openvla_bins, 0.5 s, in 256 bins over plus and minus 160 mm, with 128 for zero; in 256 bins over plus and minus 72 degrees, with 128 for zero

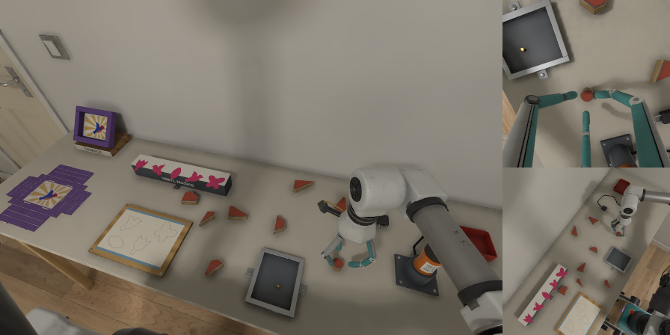R 241 243 681, 4 70 71, 91 -32 27, 43, tips 0 -28 200, 24 14 200, -24 14 200. Base. Camera 721, -4 -70 -71

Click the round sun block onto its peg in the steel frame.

128 128 129 128 128 128 62 128 128 128 128 128 128 128 128 128 128 128 128
